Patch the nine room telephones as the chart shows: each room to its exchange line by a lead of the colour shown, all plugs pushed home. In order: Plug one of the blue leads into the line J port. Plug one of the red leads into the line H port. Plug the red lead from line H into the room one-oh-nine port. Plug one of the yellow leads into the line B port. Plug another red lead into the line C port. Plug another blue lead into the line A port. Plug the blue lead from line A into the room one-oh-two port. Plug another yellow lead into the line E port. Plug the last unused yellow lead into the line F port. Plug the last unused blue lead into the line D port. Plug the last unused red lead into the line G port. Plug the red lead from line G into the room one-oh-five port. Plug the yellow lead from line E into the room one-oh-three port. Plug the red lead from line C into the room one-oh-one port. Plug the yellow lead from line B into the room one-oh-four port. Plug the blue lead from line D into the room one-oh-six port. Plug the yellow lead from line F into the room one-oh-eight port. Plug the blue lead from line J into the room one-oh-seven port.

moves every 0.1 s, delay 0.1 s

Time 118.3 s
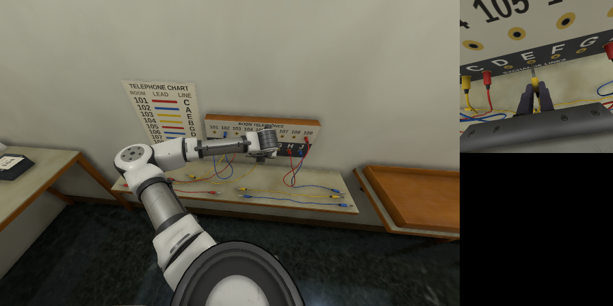C546 R529631374505585553599501490012e439580319

R501500508
R500500505
hold
hold
R500500505e501498501
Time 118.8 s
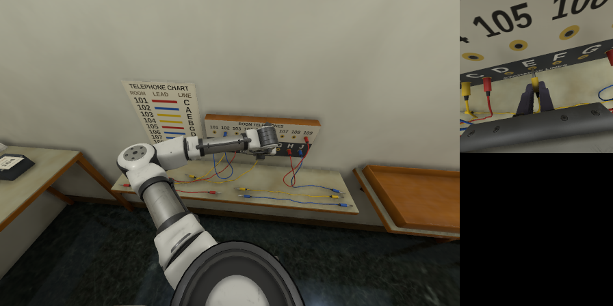C546 R530631377505585552599500489012e440581320

R501500510e501499502
R501500514e503499503
R501501515501500499500e503501504
R501500516e503501504
R502501517e503502503
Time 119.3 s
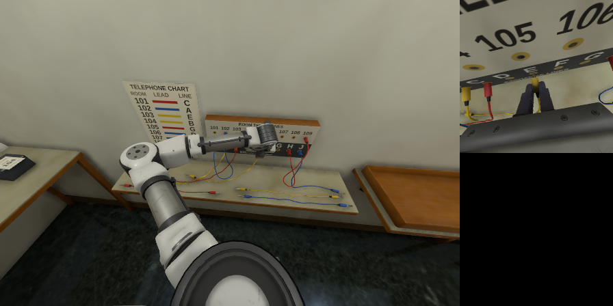C546 R530631382506586551599500489012e442580322

R501501513e503500502
R501501508
hold
hold
hold
R500500504
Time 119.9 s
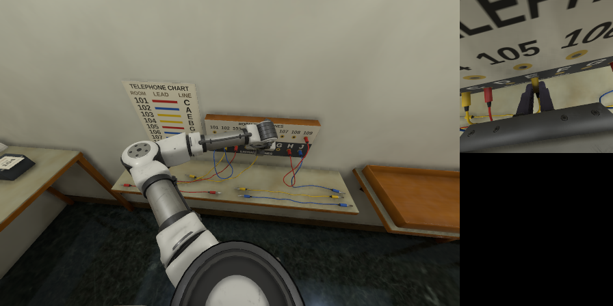C546 R530631383505586551599500489012e442580322

R500500501501500500514
hold
hold
R500500501
hold
